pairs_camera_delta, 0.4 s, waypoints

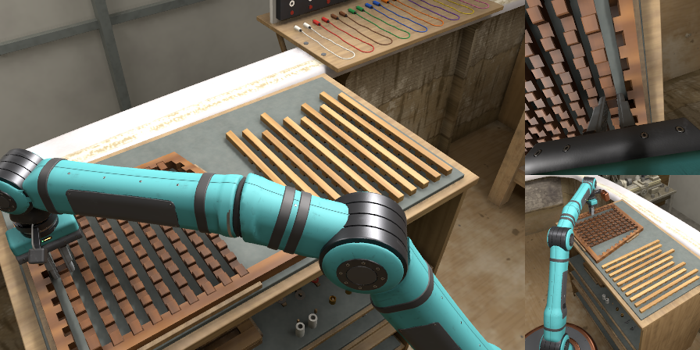R -383 178 907, 3 75 66, -84 38 -39, 17. Camera 788, -2 -74 -67

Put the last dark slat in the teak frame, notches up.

position x=-1 y=+2 z=+5 grip=-17
